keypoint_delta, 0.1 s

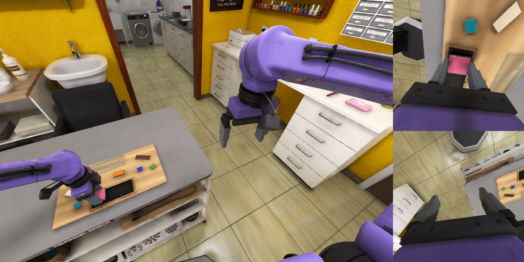R 123 300 278, 0 100 0, -98 0 -20, 94. L -380 579 240, 0 100 0, -44 0 90, 47. Base. Camera 624, 0 70 71, 100 0 0

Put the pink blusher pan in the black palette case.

R501500500 L499500499501500495496500506 B500500500
